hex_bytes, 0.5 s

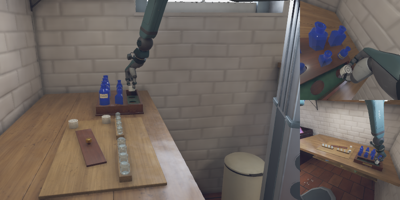R -96 280 1240, 2 99 -13, -58 12 81, 16, tips 15 26 125, 15 69 126, 7 44 66. Camera 1159, 0 28 96, 100 0 0

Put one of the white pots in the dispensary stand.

7FE82997D800800800FC5800800800800800800800800800
